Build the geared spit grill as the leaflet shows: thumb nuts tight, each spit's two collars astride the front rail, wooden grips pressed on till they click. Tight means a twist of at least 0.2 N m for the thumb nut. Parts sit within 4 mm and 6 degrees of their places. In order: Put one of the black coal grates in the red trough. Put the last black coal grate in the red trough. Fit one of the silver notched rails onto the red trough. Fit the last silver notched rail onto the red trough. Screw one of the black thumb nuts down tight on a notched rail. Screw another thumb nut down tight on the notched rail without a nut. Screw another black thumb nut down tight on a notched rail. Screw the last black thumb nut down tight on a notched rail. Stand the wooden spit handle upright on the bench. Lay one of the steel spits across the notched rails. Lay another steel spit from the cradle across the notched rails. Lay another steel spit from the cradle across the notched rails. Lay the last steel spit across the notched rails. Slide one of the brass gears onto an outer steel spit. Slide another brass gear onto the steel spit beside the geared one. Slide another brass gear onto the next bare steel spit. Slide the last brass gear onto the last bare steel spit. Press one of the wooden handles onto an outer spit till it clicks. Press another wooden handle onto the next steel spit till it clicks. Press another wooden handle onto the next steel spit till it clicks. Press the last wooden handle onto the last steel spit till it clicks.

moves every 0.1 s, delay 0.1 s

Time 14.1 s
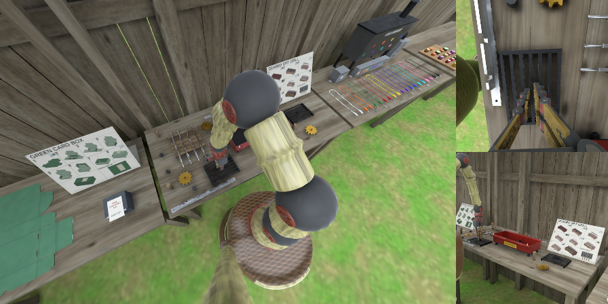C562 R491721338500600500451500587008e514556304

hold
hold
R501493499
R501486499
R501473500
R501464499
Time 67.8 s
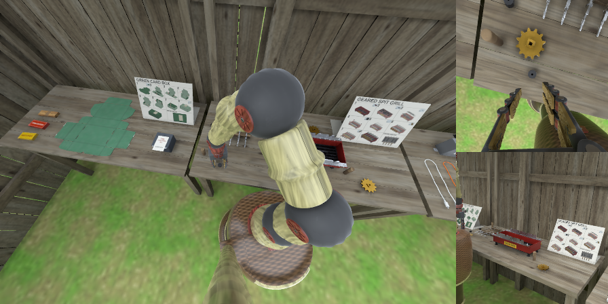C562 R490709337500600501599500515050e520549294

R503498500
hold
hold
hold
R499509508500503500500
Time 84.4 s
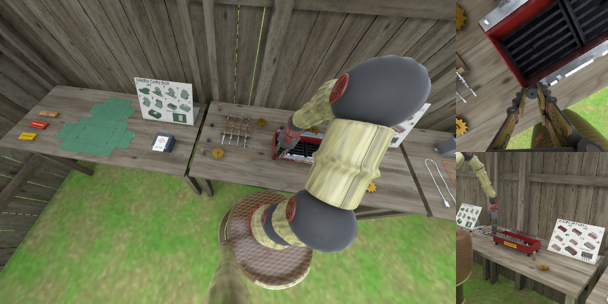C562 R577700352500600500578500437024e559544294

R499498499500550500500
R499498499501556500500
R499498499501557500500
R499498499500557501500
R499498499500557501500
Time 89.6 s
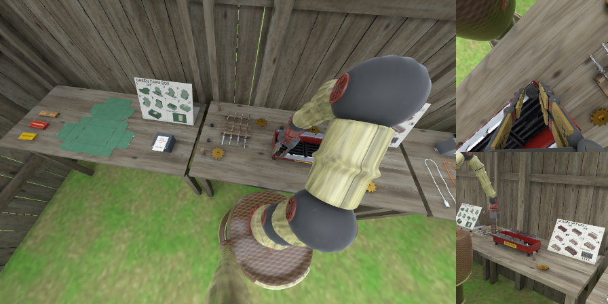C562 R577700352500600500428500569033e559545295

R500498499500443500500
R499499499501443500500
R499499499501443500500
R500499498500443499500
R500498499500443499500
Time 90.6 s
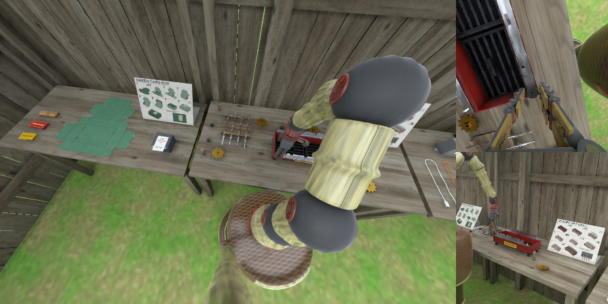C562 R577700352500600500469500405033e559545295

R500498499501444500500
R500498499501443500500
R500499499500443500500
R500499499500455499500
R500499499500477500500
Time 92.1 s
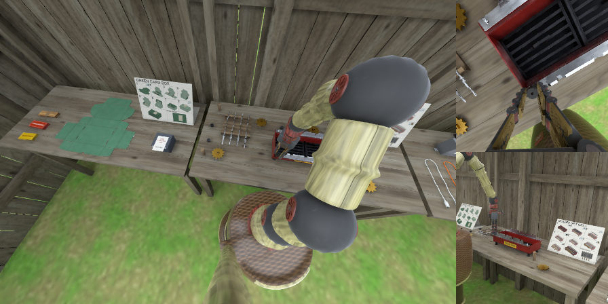C562 R577700352500600500578500437025e559545294

R500498499500512500500
R500498499500533500500
R500498499500550500500
R500498499500556500500
R499498499500557500500
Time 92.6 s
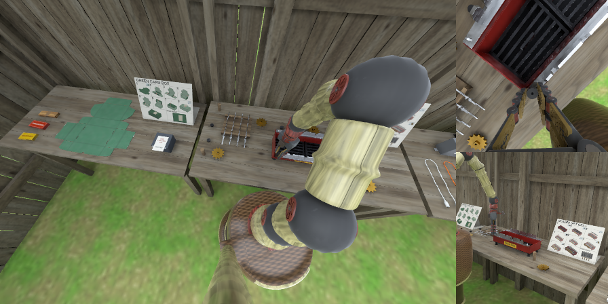C562 R577700352500600500547500412024e559545294

R499498499500557500500
R499498499500557500500
R499498499500557500500
R499498499500557500500
R499498500501557501500
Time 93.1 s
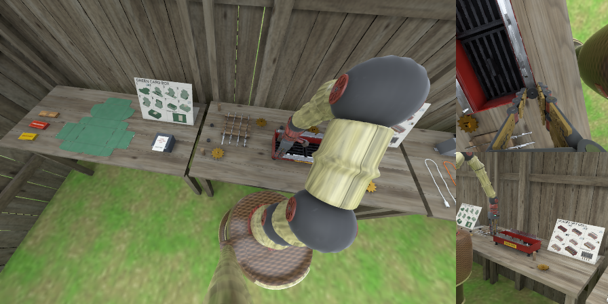C562 R577700352500600500451500413024e559545295

R499498500501557501500
R499498500501557500500
R499498500500557500500
R499498500500557500500
R499498501501557500500
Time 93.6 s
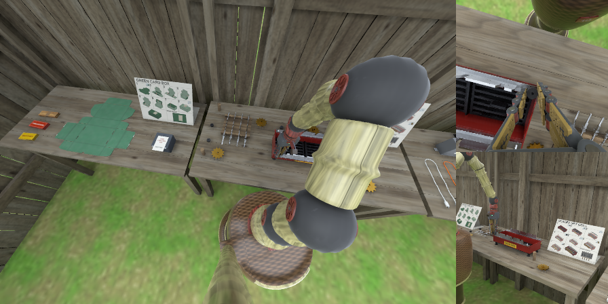C562 R577700352500600500400500496024e559545295

R499498501501557500500
R499498501501557500500
R500498501501557500500
R500498501501557500500
R500498501501557500500
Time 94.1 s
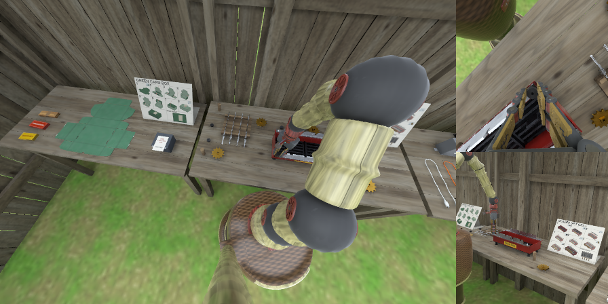C562 R576700352500600500443500582024e559545295

R500498501501557500500
R500498501501557500500
R500498501501557500500
R500498501501557500500
R501498500501557500500
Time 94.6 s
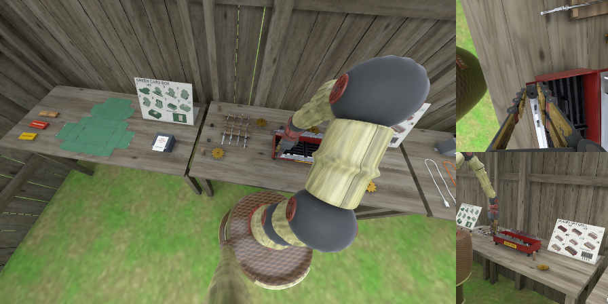C562 R576700352500600500539500592024e559545295

R501497500500557500500
R501497500500557500500
R501497500500556500500
R501497500500544500500
R500497499500523500500
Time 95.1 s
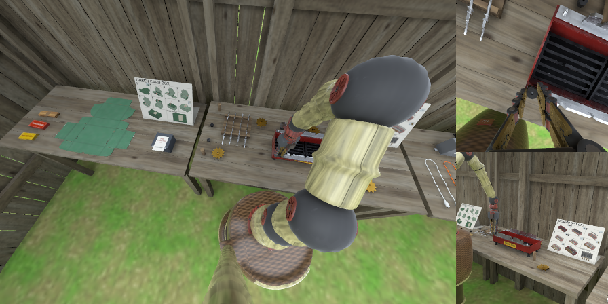C562 R577700352500600500599500516024e559545295

R500497499500507500500
hold
hold
R500497499500500500510
R500497499500500500508
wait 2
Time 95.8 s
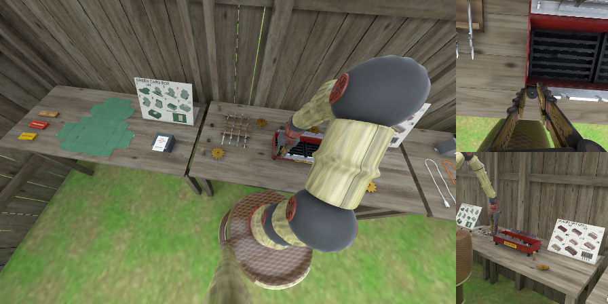C562 R576700352500600500600500495024e559545294

hold
R500499499
R500499499500488500500
R500499499500467499500
R500499499500450499500
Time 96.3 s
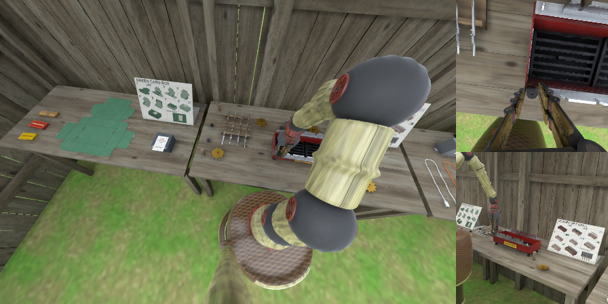C562 R577700352500600500600500507033e559545295

R499499499500444500500
R499499499500443500500
R500499498500443500500
R500498498500443500500
R500498499500443500500
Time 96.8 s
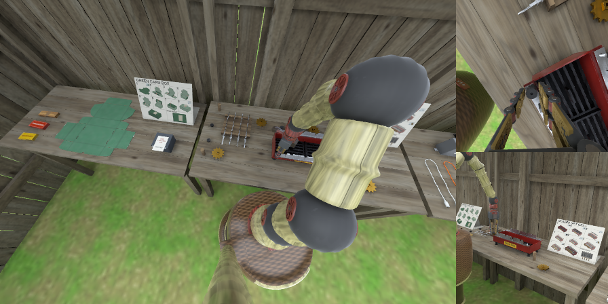C562 R577700352500600500549500587033e559545295

R500498499500443500500
R500499499500443500500
R500499499500443500500
R500499499500443500500
R500499499500444500500
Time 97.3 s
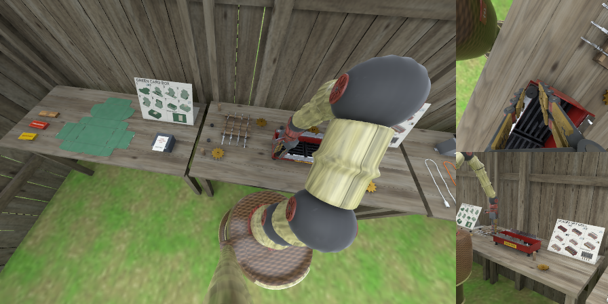C562 R577700352500600500452500588033e559545295

R500498499500444500500
R499498499500443500500
R499498499500443500500
R500499499500443500500
R500499499500443499500
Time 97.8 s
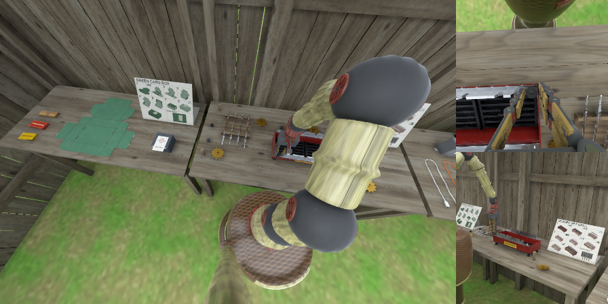C562 R576700352500600500400500507033e559545295

R500499499500443499500
R499498499500443500500
R500498499500443500500
R500499499500443500500
R500499499500443500500
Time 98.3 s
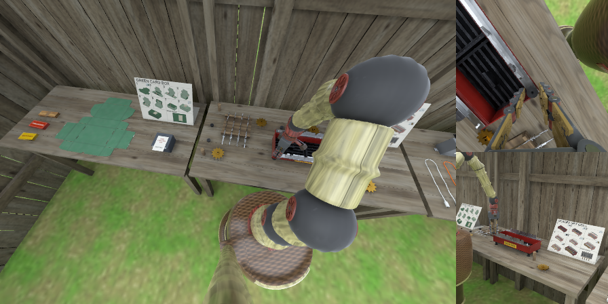C562 R577700352500600500442500419033e559545295

R500499499500443500500
R500498499501444500500
R500498499501444500500
R500498499500443500500
R499499499500443500500
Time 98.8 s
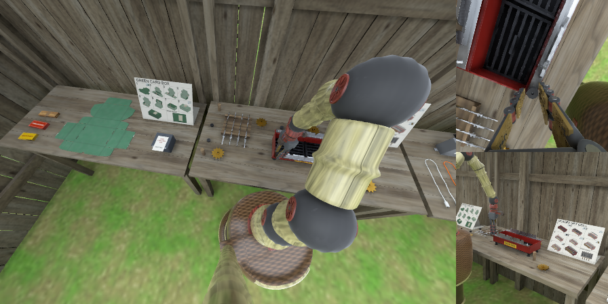C562 R577700352500600500537500407033e559545295

R499499499500455500500
R500499498500477500500
R500498498500493500500
hold
R500498499500500500467
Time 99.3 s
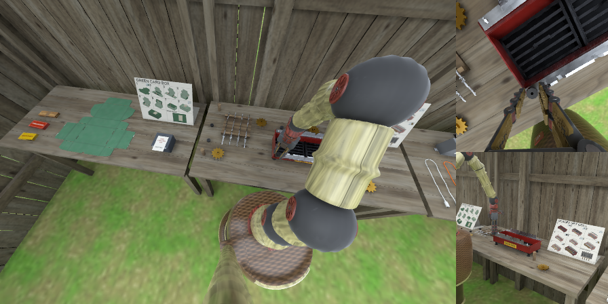C562 R577700352500600500578500438033e559545295

hold
R500499500
hold
hold
hold
hold
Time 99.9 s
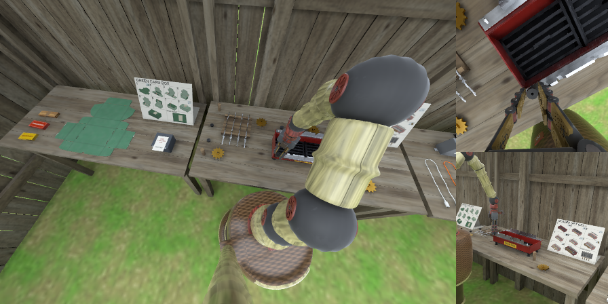C562 R577700352500600500578500438027e559545295

hold
R499498499501512500500
R499498499501534500500
R499498499500551500500
R499498499500556500500
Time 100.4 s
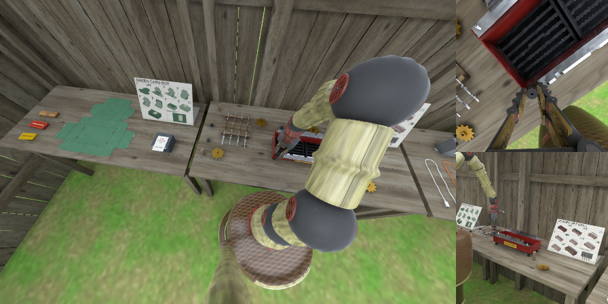C562 R577700352500600500564500423025e559545295

R499498499500557500500
R499498499500557500500
R499498499500557500500
R499498499500557500500
R499498500500557501500
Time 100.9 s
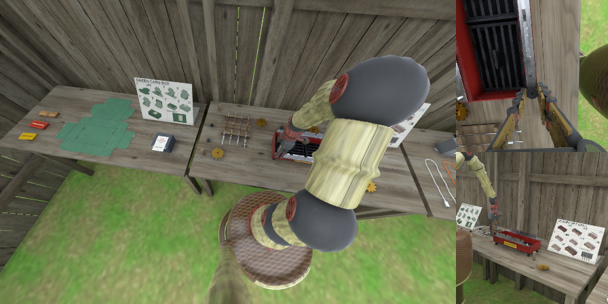C562 R577700352500600500469500405025e559545295

R499498500501557501500
R499498500501557500500
R499498500500557500500
R499498500500557500500
R499498500501557500500
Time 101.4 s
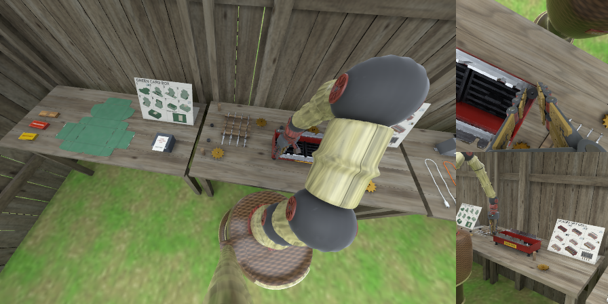C562 R577700352500600500403500476025e559545295

R499498500501557500500
R499498500501557500500
R499498501501557500500
R500498501501557500500
R500498501501557500500
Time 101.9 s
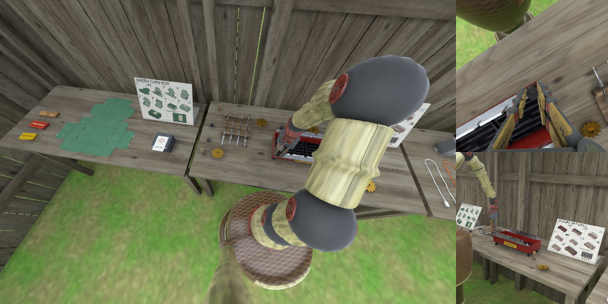C562 R576700352500600500428500569024e559545295

R500498501501557500500
R500498501501557500500
R500498501501557500500
R500497501501557500500
R500497500501557500500
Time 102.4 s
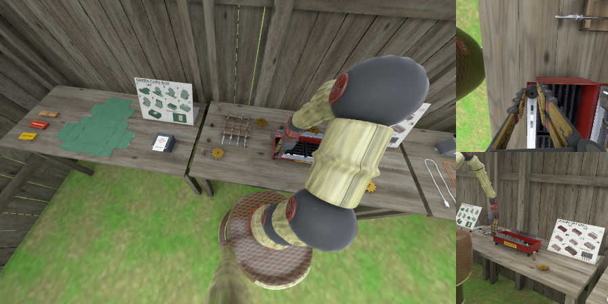C562 R576700352500600500520500598024e559545295

R500497500501557500500
R500497500500557500500
R500497500500557500500
R500497500500557500500
R500497500500545500500
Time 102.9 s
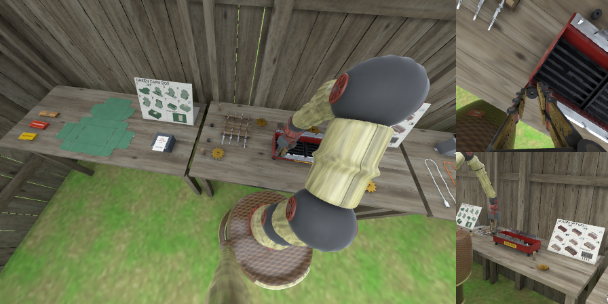C562 R576700352500600500594500535024e559545295

R500497500500523500500
hold
hold
R500497499501500500510
R500497499501500500508
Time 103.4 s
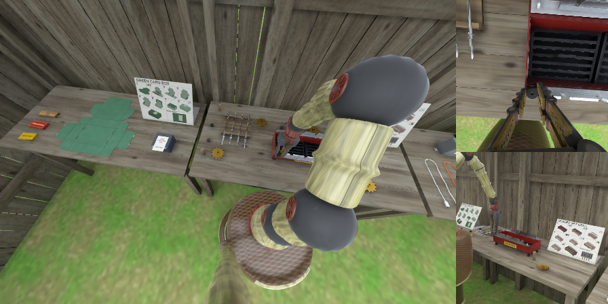C562 R576700352500600500600500495024e559545295

hold
hold
hold
hold
R500499499500496500500
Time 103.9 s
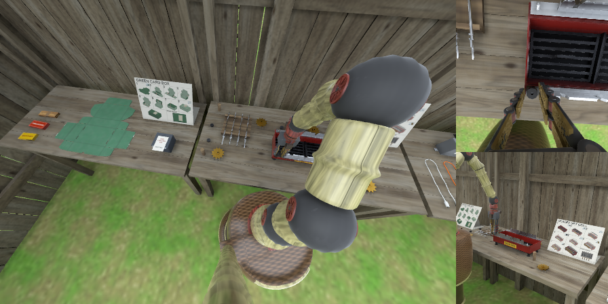C562 R577700352500600501600500495033e559544294

R500499499500479499500
R500499499500460499500
R499499498500449500500
R499499499500447500500
R500499499500447500500
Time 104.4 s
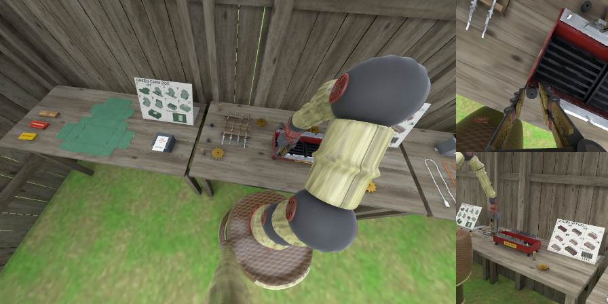C562 R577700352500600500591500541033e559545295

R500499499500447500500
R500498499500447500500
R500498499500447500500
R500498499500447500500
R500499498500447500500
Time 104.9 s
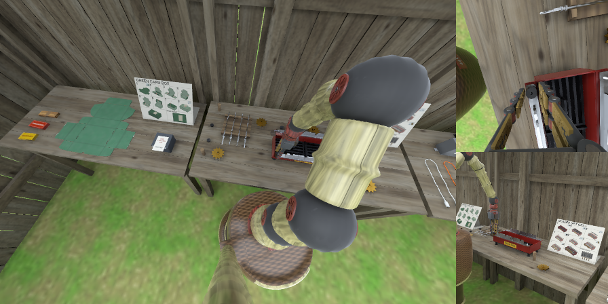C562 R577700352500600500521500598033e559545295

R500499499500447499500
R500499499500447499500
R499498499500447500500
R499498499500447500500
R500499499500447500500
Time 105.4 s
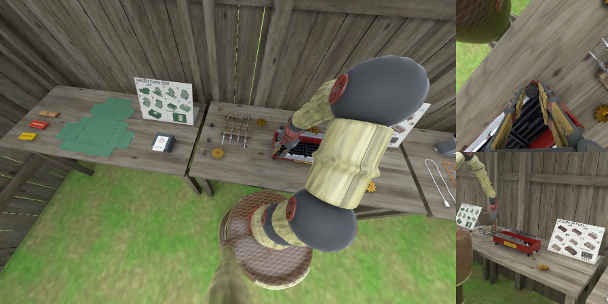C562 R577700352500600500433500574033e559545295

R500499499500447500500
R500499499500447500500
R500498499500447500500
R500498498500447500500
R500498499500451500500
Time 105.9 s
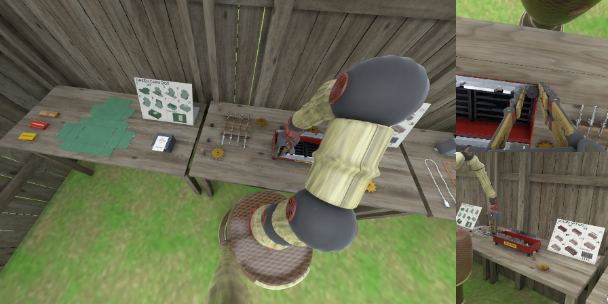C562 R577700352500600500401500489033e559545295

R500499499500468500500
hold
hold
R499498499501500500467
hold
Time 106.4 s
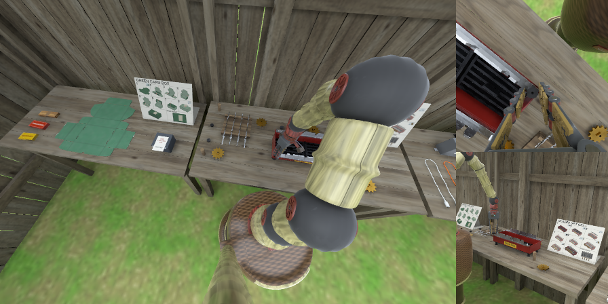C562 R577700352500600500416500445033e559545295

hold
R500499499
hold
hold
hold
